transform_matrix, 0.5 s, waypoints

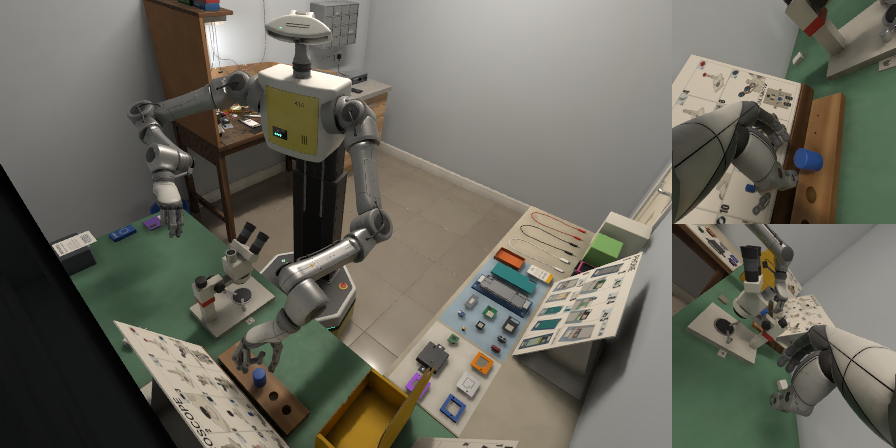R 603 -138 202, 34 6 -94, 49 84 23, 41, tips 14 22 134, 26 79 135, 7 79 135, -11 44 71. L 801 326 93, 33 11 -94, -49 87 -7, 47, tips 13 -19 134, 26 -82 135, 7 -82 135, -11 -43 71. Base. Camera 1175 669 956, -72 -31 -62, -45 89 7
right matrix: -0.802 0.491 0.339 0.603 0.539 0.840 0.060 -0.138 -0.256 0.231 -0.939 0.202; gripper: 0.041; thumb: 0.014 0.022 0.134; index: 0.026 0.079 0.135; middle: 0.007 0.079 0.135; ring: -0.011 0.044 0.071
left matrix: -0.805 -0.490 0.335 0.801 -0.483 0.869 0.111 0.326 -0.345 -0.072 -0.936 0.093; gripper: 0.047; thumb: 0.013 -0.019 0.134; index: 0.026 -0.082 0.135; middle: 0.007 -0.082 0.135; ring: -0.011 -0.043 0.071
base: 0.000 0.000 0.000

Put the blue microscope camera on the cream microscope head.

right matrix: -0.802 0.491 0.339 0.604 0.539 0.840 0.060 -0.138 -0.255 0.231 -0.939 0.202; thumb: 0.014 0.021 0.134; index: 0.026 0.080 0.135; middle: 0.007 0.080 0.135; ring: -0.011 0.044 0.070
left matrix: -0.811 -0.483 0.330 0.801 -0.473 0.873 0.115 0.326 -0.344 -0.063 -0.937 0.054; thumb: 0.013 -0.020 0.134; ring: -0.011 -0.044 0.071
